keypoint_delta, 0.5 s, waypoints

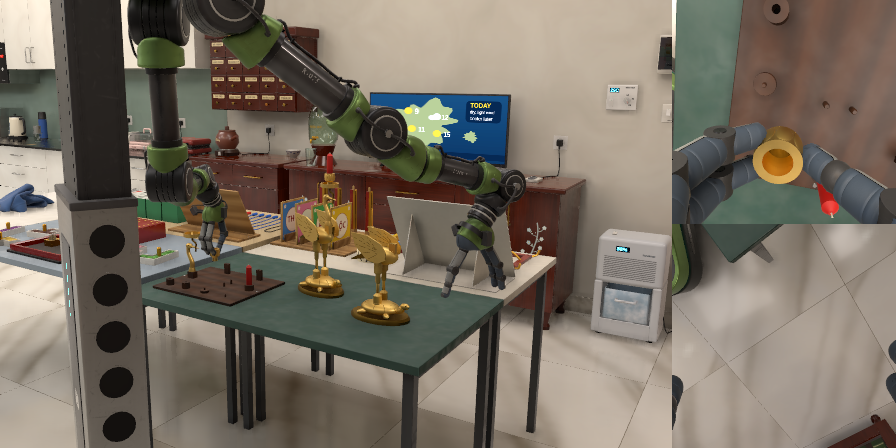R 306 446 1424, 0 100 0, 88 0 47, 126, tips 0 -75 146, 12 74 147, -12 74 147. L -372 512 2011, -2 100 -4, 45 4 89, 20, tips 0 17 145, 12 -19 146, -12 -20 146. Base. Camera 1377, 0 21 98, 100 -1 0

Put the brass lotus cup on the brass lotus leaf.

R500500500 L436432591493499486507500513t500485494i500513495m500512496 B500501500
